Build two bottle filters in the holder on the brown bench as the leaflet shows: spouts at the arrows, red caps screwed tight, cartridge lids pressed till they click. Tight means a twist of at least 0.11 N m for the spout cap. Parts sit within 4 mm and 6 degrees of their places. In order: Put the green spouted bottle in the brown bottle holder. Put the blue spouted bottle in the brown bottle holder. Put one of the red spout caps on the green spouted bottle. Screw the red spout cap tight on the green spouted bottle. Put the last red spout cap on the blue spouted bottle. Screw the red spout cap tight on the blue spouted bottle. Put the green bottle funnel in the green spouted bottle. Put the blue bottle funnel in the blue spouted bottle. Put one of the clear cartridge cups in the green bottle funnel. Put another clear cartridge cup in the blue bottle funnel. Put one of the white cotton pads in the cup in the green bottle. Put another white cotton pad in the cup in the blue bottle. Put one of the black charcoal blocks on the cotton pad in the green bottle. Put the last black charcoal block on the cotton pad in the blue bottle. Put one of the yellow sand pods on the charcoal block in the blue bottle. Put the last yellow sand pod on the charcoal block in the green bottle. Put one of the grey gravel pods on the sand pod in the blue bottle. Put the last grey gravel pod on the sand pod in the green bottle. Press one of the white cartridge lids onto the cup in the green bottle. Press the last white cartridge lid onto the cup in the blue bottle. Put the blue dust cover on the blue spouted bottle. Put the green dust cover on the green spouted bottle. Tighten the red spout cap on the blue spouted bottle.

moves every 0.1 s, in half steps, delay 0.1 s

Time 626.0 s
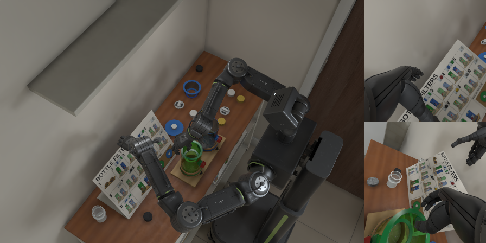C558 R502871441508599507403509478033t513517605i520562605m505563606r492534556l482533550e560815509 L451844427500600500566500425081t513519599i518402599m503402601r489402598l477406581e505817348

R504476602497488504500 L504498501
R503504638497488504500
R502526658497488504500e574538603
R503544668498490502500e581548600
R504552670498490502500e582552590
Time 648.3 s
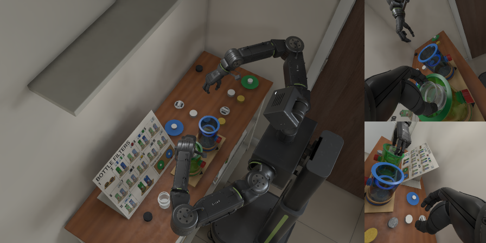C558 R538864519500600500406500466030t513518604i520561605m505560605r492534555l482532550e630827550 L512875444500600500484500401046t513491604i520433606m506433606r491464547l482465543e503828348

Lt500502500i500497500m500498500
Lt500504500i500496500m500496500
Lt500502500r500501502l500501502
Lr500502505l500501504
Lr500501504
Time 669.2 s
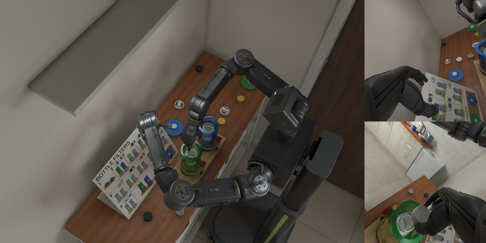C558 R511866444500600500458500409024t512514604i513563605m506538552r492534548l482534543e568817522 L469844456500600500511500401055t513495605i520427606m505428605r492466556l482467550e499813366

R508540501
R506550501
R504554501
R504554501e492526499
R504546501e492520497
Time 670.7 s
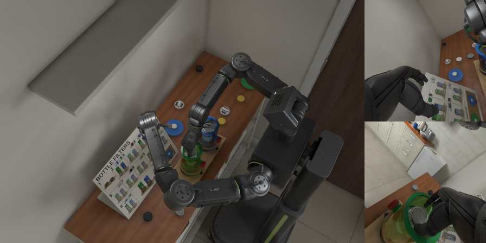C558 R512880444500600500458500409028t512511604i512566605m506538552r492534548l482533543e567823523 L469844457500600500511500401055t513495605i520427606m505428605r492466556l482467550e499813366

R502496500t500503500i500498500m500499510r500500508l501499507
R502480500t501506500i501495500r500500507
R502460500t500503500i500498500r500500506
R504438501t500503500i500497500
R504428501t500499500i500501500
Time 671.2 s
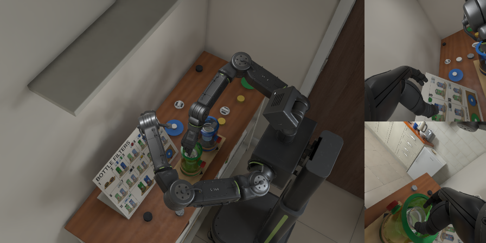C558 R512877444500600500458500409023t512515604i513563605m506537562r492534555l482532550e567822523 L469844457500600500511500401055t513495605i520427606m505428605r492466556l482467550e499813366

R504432501
R504444501t500499500e505476497
R504464501e503482496
hold
hold
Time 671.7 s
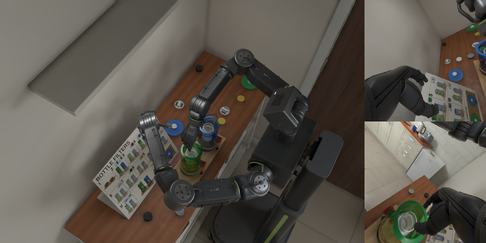C558 R512866444500600500458500409024t512514604i513564606m506537562r492534555l482532550e568817522 L469844457500600500511500401055t513495605i520427606m505428605r492466556l482467550e499813366

hold
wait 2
Lt500501500i499498500m500504499
Lt500506500i497492500m499516491
Lt500512500i495487499m499532475
Lt500514499i495487498m500530463
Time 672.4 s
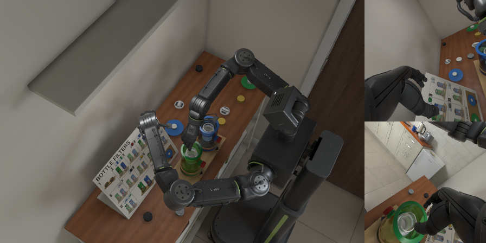C558 R512865444500600500458500409024t512514604i513564606m506537562r492534555l482532550e569816522 L469844457500600500511500401055t513498605i518422606m505439600r492466556l482467550e499813366

Lt500510498i496492498m501517468
Lm501505482
Lm500501493
hold
Lm500500499
hold
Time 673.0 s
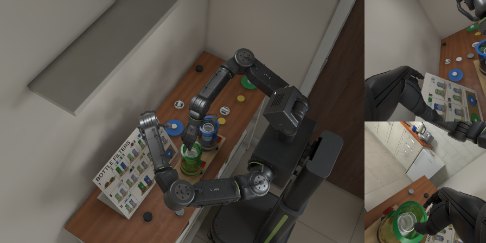C558 R512865444500600500458500409024t512514604i513564606m506537562r492534555l482532550e569816522 L469844457500600500511500401061t513510603i513411604m505463562r492466556l482467550e499813366

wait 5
R501498535502504500500t500499500i500501500
R500496571502510500500t500494500i500507500
R500496617500518500500t500490500i500510500
R502498648500526500500e575510571 L505494505500502500500t500492502i500508502
R503504668500532500500e587514575 L504470517500514500500t500490502i500510502
R504510674500536500500e589516569 L504442531498528500500t500491501
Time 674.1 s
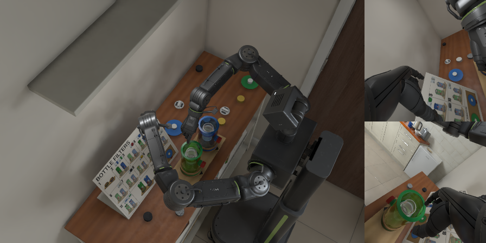C558 R511865458500600500451500413036t512506605i513573606m506537562r492534555l482532550e575818530 L469844457500600500511500401059t513509603i513413604m505463562r492466556l482467550e499813366

R504516676500538500500e590522563 L507424551498544500500t500495500i500505500
R506522676500540500500e587522555 L514424575500556500500t500497500i500503500e498466617
R510528677502544500500e584522546 L531452599500562500500t500496500i500503500e503470638
R512532675502546500500e581522540 L546482621500562500500e509484651
R516538674502550500500e576522533 L566510634500554500500t500492500i500506500m500500498r500500498l500500499e513500649
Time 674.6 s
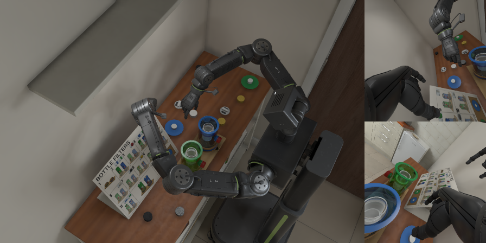C558 R511868488500600499433499426039t512504604i513574606m506537562r492534555l482532550e593821542 L470833465500600500488500401044t513499605i513423606m505463562r492466556l482467550e498809381

R518542672502552500500e571522528 L581528641502544500500t500501500i500499500m500501500r500501500l500500501e519512642
R523546671502556498500e565522523 L594548636502532500500t500496500i500503500m500501500r500500499l500501500e521520622
R525550667502558498500e560524518 L599566627502520500500t500502500i500499500m500500501r500500501l500500501e520530604
R527552665502562500500e554522516 L599588613e517536583
R530556664502564500500e547522511 L595608598e508552570
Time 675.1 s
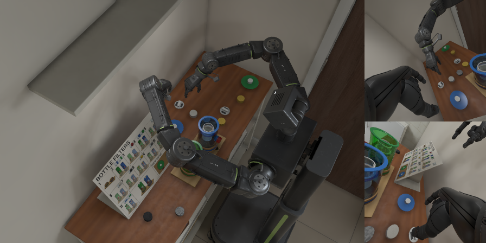C558 R514877525500600500410500456039t512504604i513574606m506537562r492534555l482532550e608826548 L485838493500600499456499410036t513494605i513427606m505464562r492466555l482467550e501810407

R532558662502566500500e539520509 L587628585e506560557
R532562662502568500500e527522506 L579640574e506564555
R532562660502570500500e516520504 L572650563502498500500
R532564660502572500500 L567656556
R530564660502572500500 L564660549502496500500
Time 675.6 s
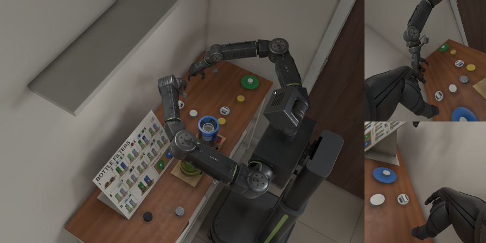C558 R519887554500600500400500493039t512504604i513574606m506537562r492534555l482532550e616830550 L500858510500600499454499411039t513496605i513426606m505464562r492466556l482467550e503820419

R528566659502572500500 L560662545502494500500
R524566659502572500500 L555664540
R521564654504570501500e439536489 L552660535502494500500e530588549
R517556638504562501500e430538484 L544644528e532578545
R512544615504552501500 L535620521502496502500
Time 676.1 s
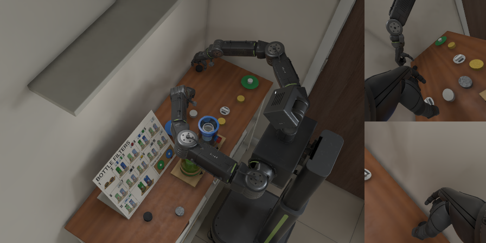C558 R525901588500600499410501544039t512504604i513574606m506537562r492534555l482532550e612836550 L512892521500600499456499410039t513496605i513426606m505464562r492466556l482467550e506835428

R508528574504534501500 L525580512
hold
L506516499500498500500
R498498500
hold
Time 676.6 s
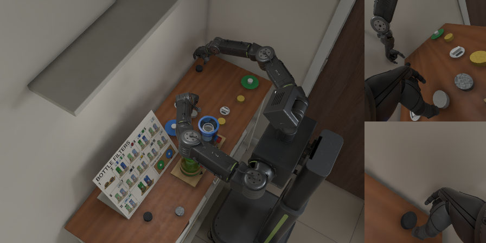C558 R527907604500600500422500563039t512504604i513574606m506537562r492534555l482532550e603841548 L517908524500600500458500409039t513496605i513426606m505464562r492466556l482467550e510843432

hold
hold
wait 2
R501496494 L501498494
R499494492 L499498494
hold
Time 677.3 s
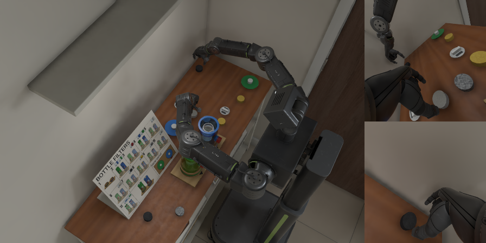C558 R526907604500600500423500563039t512504604i513574606m506537562r492534555l482532550e603841548 L517908524500600499458499409039t513496605i513426606m505464562r492466556l482467550e510844433

L499498494
hold
hold
hold
R505510495 L501510496502500500500
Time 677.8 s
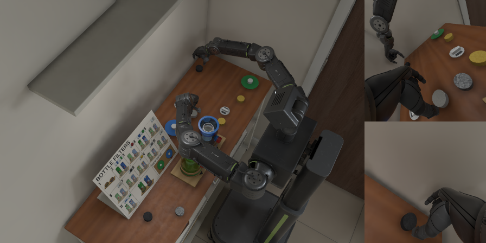C558 R526907604500600500423500563039t512504604i513574606m506537562r492534555l482532550e603840548 L516908524500600499458499409039t513496605i513426606m505464562r492466556l482467550e510844432

R507522493t500503500i500498500 L499522496t500498500i500501500
R507540495t500505500i500497500 L498538498i499500500
R505552495t500509500i500492500m500500498r500500498l500501498 L500548498t500494500i500505500m500500499r500500499l500500499e515550506
R503558496t500501500i500499500m499500500r499500500l500501500 L500554498t500498500i500502500m500499500r500500499l501500500e518558502
R503556496500502500500t500498500 L503554496t500497500i500502500m500500499e520560505
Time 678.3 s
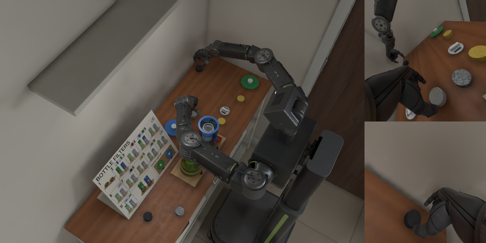C558 R527913603500600500423500563030t512510604i513569606m506537561r492534554l482533549e602843547 L516914524500600500458500409034t513492605i513428606m505463562r492466555l482467550e510847432

R501546494m500500501r500500501l500500501 L501544496t500501500m500500501r500500501e518550502
R503534494 L503532496t500497500i500503500m500501500r500499500e516538502
R503520494500500500500 L501518496t500501500i500499500m500500501r500500501e512526502
hold
L501502496t500502500
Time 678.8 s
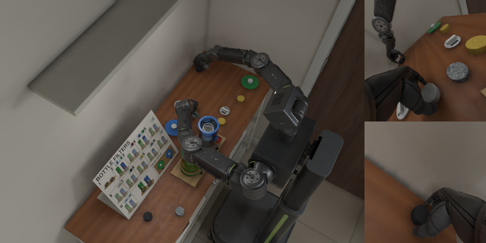C558 R527921603500600500423500564035t512507604i513572606m505537562r492534555l482533550e600849545 L516921524500600500458500409032t513491605i513430606m505464562r492466556l483467550e513856433

Rt501503500i500498500 Lt500498500i500501500
Rt501505500i500496500 Lt500496500i500502500
Rt500505500i500496500
Rt500505500i500495500 Lt500496500i500503500
Rt500504500i500495500 Lt500496500
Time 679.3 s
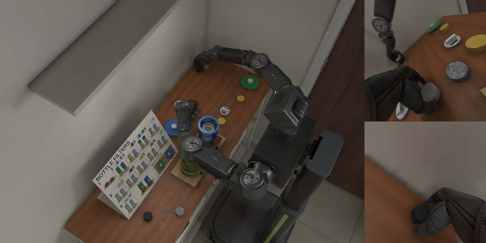C558 R527922603500600500423500564028t513512604i513568606m505537562r492534555l482533550e599850545 L516922524500600500458500409030t513489605i513430606m505463563r492466556l483467550e513857433

Rt500504500i500495500 Li500504500
Rt500499500i500499500 Lt500496500i500505500
Rt500504499i500495499 Lt500496500
Rt501509499i501491499m500500497r500500498l500500498 Lt500498499i500502499r500500499
Rt501513498i501488498 Lt500494499i501507499m500500498r500500498l500500499
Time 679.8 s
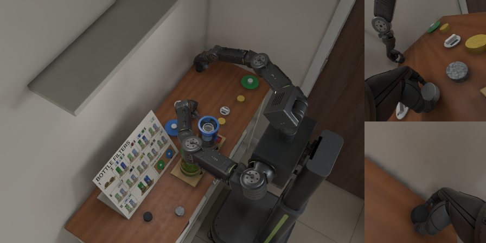C558 R527922603500600500423500564025t513513604i513564605m505537562r492534555l482533550e599850545 L516922524500600500458500409025t513485605i513434606m505463563r492466556l483467550e513857433

Rr500500497l501500498 Lt500489498i501511498m500500497r500500497l500500498
Rt500513498i501487498m500500497l501500498 Lt500488498i501512498
R501494494r500500498 L501494496t501487498i501512498m500500497r500500497l500500498
R501478494m500500497r500500498l500500498 L503480496i501512498l501500498
R501458496m500500497r500500498l500500498 L503460496m500500497r500500498e493492495
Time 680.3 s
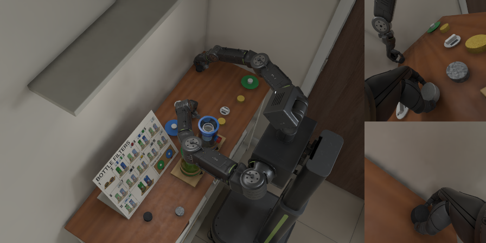C558 R527922603500600500423500564023t513514604i512563605m505537558r492534552l483533547e599850545 L516922524500600500458500409023t512485604i513435605m505463559r492466553l482467548e513857433

R503438496 L503440496r500500498l500500498
R503428494m500500498r500500498l500500498 L503430496t501489498i501510499m500500497r500500498l500500498
R503432494 L501434496t501493499i501506499r500500498
R501446494m500501498r500501498 L501448496t501494499i501505499r500499499l500499499
R501464496 L501466496
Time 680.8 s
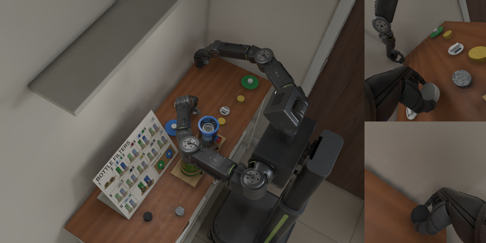C558 R527911603500600500423500564024t513514604i512563605m505537554r492533549l482533544e603843547 L516911524500600500458500409023t513485604i513435605m505463555r492467549l482467545e510853431

R501480496 Lt500495499r499498500
Li500506500m500500501
hold
Rr499501499l500501499
Lt500493499i500507499
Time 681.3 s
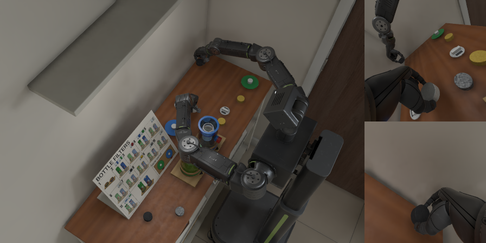C558 R527908603500600500423500564024t513514604i512563605m505538553r492534548l482533544e604841548 L516908524500600500458500409024t513485604i513434605m505463556r491465549l482466545e509851430

L501492496t501493499
L504468488m500500499
L509436477
L513398461500498500500e463434462
L519370448t500492499i501508499r500500499
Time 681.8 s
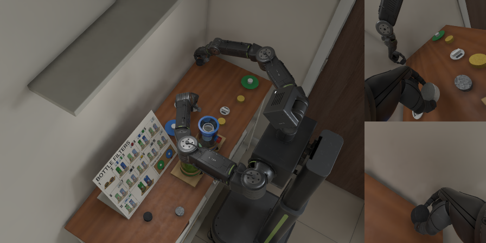C558 R527908603500600500423500564024t513514604i512563605m505538553r491535547l482534543e604841548 L516905523500600500458500409024t513485604i512435605m505463555r491465549l482466545e508849429

L523356435500498500500t500490499i501509499m500499499l500500499
L529352425t500489499i502510499r500499498l500499499
L533358412t500488498i502511498m500499498l500499499e466412425
L534366398i501513498
L538382384l500500499
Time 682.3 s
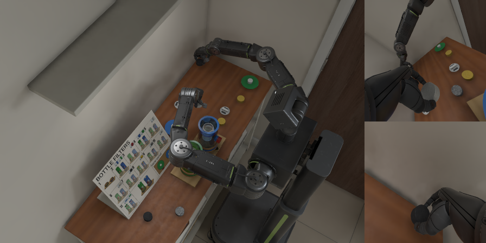C558 R527908603500600500423500564024t513514604i512563605m505538553r491535547l482534543e604841548 L521876510499600501460501409023t513484605i513435605m505462553r491464548l482465544e500832417

L542402375t501488497i501512498
L542438375
L541474379
L539510392498502500500e488494415
L535530408
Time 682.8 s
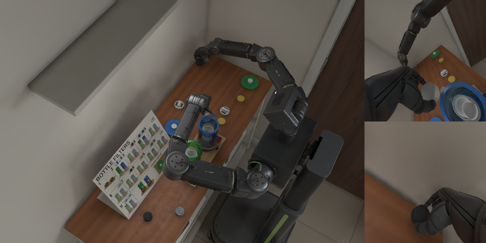C558 R527908603500600500423500564024t513514604i512563605m505538553r491535547l482534543e604841548 L529862487499600501460501409023t513484604i513435605m505462553r491464547l481465543e495822397

L525530437
L515518464498502498500
hold
Lt501490499i501510499
Lt501493500i501506500
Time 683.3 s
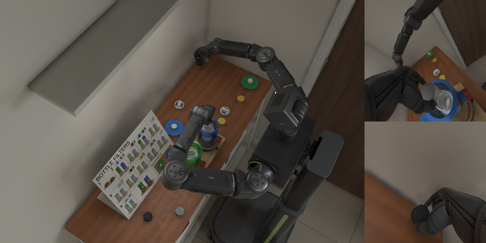C558 R527908603500600500423500564024t513514604i512563605m505538553r491535547l482534543e604841548 L533866478500600501459500409023t513484604i513435605m505462553r491464547l481465543e494822388

Lt500495500i500505500m500501501r500501501l501500501
L501502496m500501502l501501502
L497510495r500501502
L495522495498500500500i501506499m500500502
L495538495
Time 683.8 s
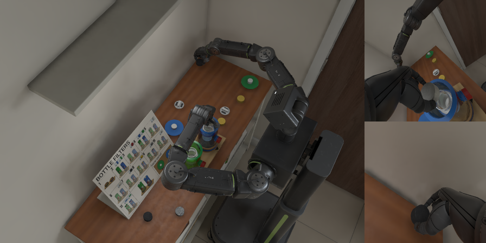C558 R527908603500600500423500564024t513514604i512563605m505538553r491535547l482534543e604841548 L533867478500600500458500409024t513485605i512434606m505463555r491465549l482466544e494822388

L497550495
L499554496
L501554496
L501544496
L503532496
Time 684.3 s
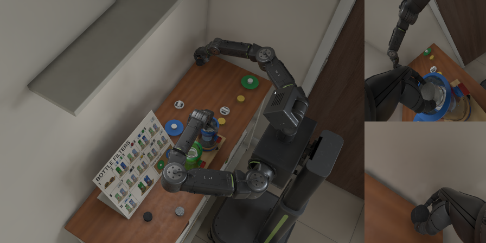C558 R527908603500600500423500564024t513514604i512563605m505538553r491535547l482534543e604841548 L532876477500600499458499409024t513485605i513435605m505463556r491465549l482466545e493827388

L501518496
Lt500495499i500504500
Lt500498500i500501500
Lt500501500i500499500
Lt500502500i500499500
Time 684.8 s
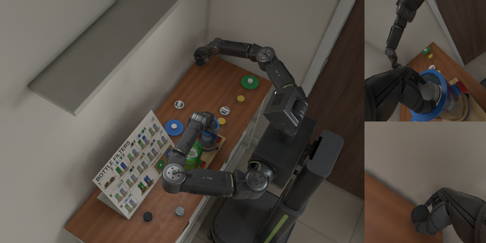C558 R527908603500600500423500564024t513514604i512563605m505538553r491535547l482534543e604841548 L532880477500600499458499409025t513485605i513434605m505463556r491465549l482466545e493829388

Lt500502500i500498500
Lt500502500
L502496498t500499500i500503500m500501507r500501506l500501505
L502480498t500495500i500504500
L502460498t501491499i501509499m500500503r500501503l500500503
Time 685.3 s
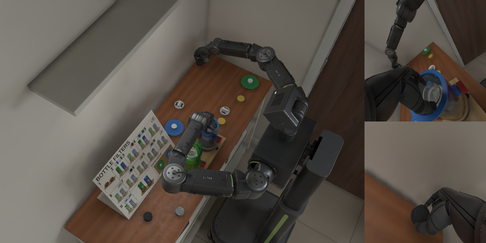C558 R527908603500600500423500564024t513514604i512563605m505538553r491535547l482534543e604841548 L532880477500600499458499409026t513487605i513433605m505464559r492466552l482467547e493829388

L500440498t500499500i500501500m500499501r500500502l500500502e503468496
L501428496t500503500i500499500m500500501r500500501e505462497
L501432496e505464497
L503444496
L503464496
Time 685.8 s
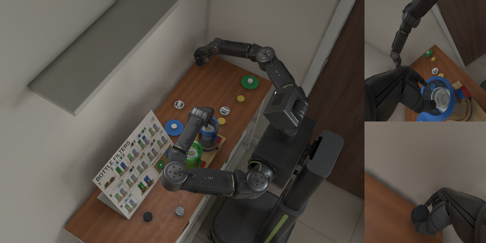C558 R527908603500600500423500564024t513514604i512563605m505538553r491535547l482534543e604841548 L532869477500600500459500409023t513485605i513436605m505464562r492466556l482467550e494824388

hold
hold
L500498498
hold
hold
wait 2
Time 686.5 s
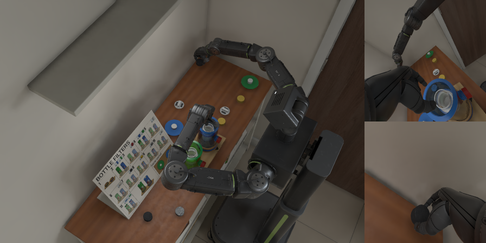C558 R527908603500600500423500564024t513514604i512563605m505538553r491535547l482534543e604841548 L532865477500600499458499409024t513486605i513436605m505464563r492466556l482467550e494822388

hold
L500500498
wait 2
R501494496e494496497 L501496496
R501484496e494484499 L501486496e498490500
R501468496e494470499 L501472496e500474500
R503450496e496458499 L500454498e500460500
R503438496e498448500 L502440498e500450500
R503438496e498446500 L502438498e500448502
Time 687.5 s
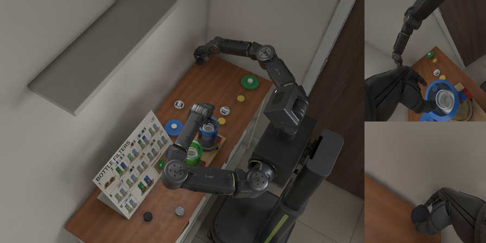C558 R527906603500600500423500564024t513514604i512563605m505538553r491535547l482534543e604837548 L532863477500600499458499409024t513486605i513436605m505464563r492466556l482467550e494819388

R503442496e496450499 L503442496e500450500
R501446496e496454499 L501448496e498454500
R501446496e494452497 L501448496e500450500
R501446496e494452497 L500450498e500450500
R501452496e494454497 L500452498e498454500
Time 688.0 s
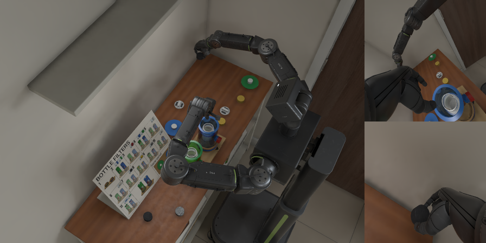C558 R527894603500600500423500564024t513514604i512563605m505538553r491535547l482534543e604827548 L532851477500600499458499409024t513486605i513436605m505464563r492466556l482467550e494809388

R501446496e496452499 L501448496e500452502
R501450496e494456497 L501452496e498454500
R503444496e496450499 L501446496e500448500
R503446496e496452499 L503448496e500452502
R503450496e496454499 L503452496e500454502
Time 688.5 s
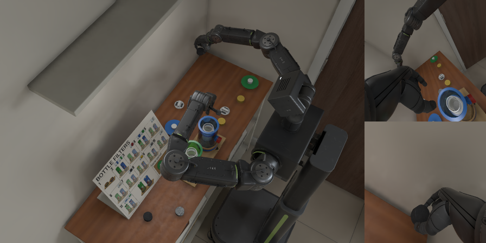C558 R527884603500600500423500564024t513514604i512563605m505538553r491535547l482534543e604818548 L532842477500600499458499409024t513486605i513436605m505464563r492466556l482467550e494799388

R501452496e494458497 L502454498e498456500
R501456496e492458497 L500458498e498456502
R501464496e490464497 L500466498e498462502
hold
hold
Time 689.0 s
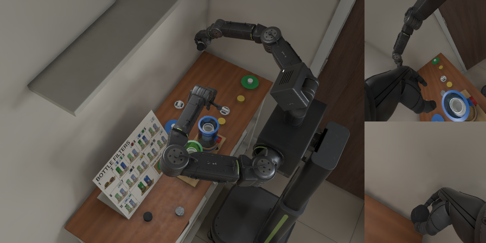C558 R527876603500600500423500564024t513514604i512563605m505538553r491535547l482534543e604809548 L532834478500600499458499409024t513486605i513436605m505464563r492466556l482467550e494790388

hold
hold
R499490465500494500500 L477510477t500501500i500499500
R496486429500490500500 L452526453t500507500i500493500
R492480386500482500500 L422546424t500510500i500490500
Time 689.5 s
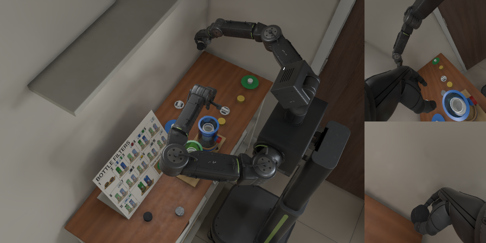C558 R527874602500600500422500563024t513514604i512563605m505538553r491535547l482534543e604807548 L530833477500600499458499409024t513486605i513435605m505464563r492466556l482467550e494789387

R488476355500478500500e547454511 L400562403e504552387
R485474334500474502500e537458507 L390574392e511552374
R484476326500474502500e530464504 L388582387e521550380
R486480324498474500500e516476502 L391588386e526552386
R486482324498474500500e504484501 L395590384e533548396
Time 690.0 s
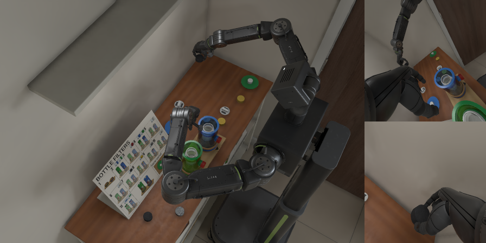C558 R524871575500600501414499551024t513514604i512563605m505538553r491535547l482534543e613799550 L511845459500600500458500409038t513495605i513426605m505464563r492466556l482467550e495798367

R486482324498474500500e494488497 L399594383500500502500e540540405
R484480322498474500500e480488495 L404596380e540534417
R486480322498476500500e469488494 L408598378e539530427
R486478324498476500500e457488492 L410598376e535528438
R486478324498478500500e445490488 L414598375e531524450
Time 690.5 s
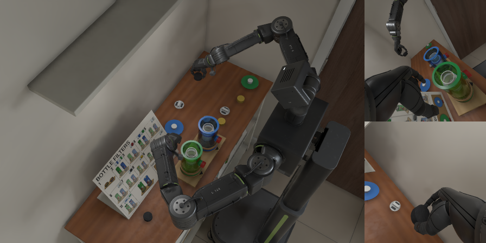C558 R521867541500600501407499536024t513514604i512563605m505538553r491535547l482534543e612796550 L492864436500600501458501409038t513496605i513426605m505464563r492466556l482467550e502806348

R486476326498478500500e434490483 L419598374
R486474326498478500500e424486477 L421600372
R486474328498480500500 L425600370
R486474328500480500500 L427602371
R486478328500482500500 L431602371
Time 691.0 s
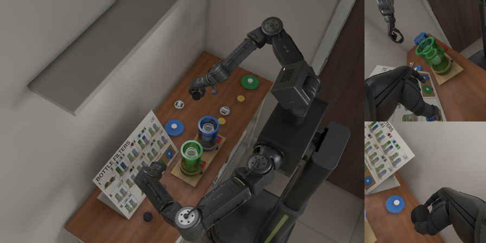C558 R518863512500600500403500524024t513514604i512563605m505538553r491535547l482534543e600793546 L478881414500600500458501409038t513496605i513426605m505464563r492466556l482467550e508811340

R486482328498482500500e393494445 L433604372
R486488328498484500500e386496432 L437604374
R488494329498484500500e386500421 L445594387
R488504329500486500500e384512407 L456578407500500502500
R487514331500486502500e389518398 L474550440
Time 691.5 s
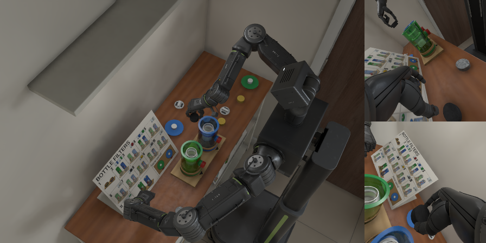C558 R515860475500600501401500512024t513514604i512563605m505538553r491535547l482534543e580792535 L463903387501600501459501409038t513496605i513426605m505464563r492466556l482467550e508819342

R486522337500488502500e398528393
R488526355498488502500e414530395
R492526382
R497520423
R500510460
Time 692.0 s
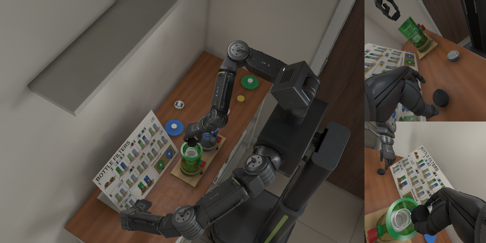C558 R512864449500600501400500505024t513514604i512563605m505538553r491535547l482534543e561797516 L461908382500600501458501409038t513496605i513426605m505464563r492466556l482467550e507823345

hold
hold
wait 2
L502498500
hold
R504500503
